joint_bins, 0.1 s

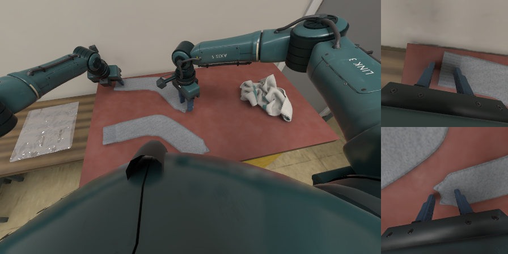R joints 87 20 -106 78 -89 72 -55, 515 -86 215, 0 0 -100, 92 39 0, 45. L joints 77 21 -93 47 72 -49 27, 712 204 213, 50 -5 -87, -9 -100 0, 45. Torso joints 364. Base. Camera 99 -15 673, 55 -12 -83, -21 -98 0

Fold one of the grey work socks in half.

128 128 128 128 128 128 128 105 128 128 128 127 128 128 127 103 128 128 128 128
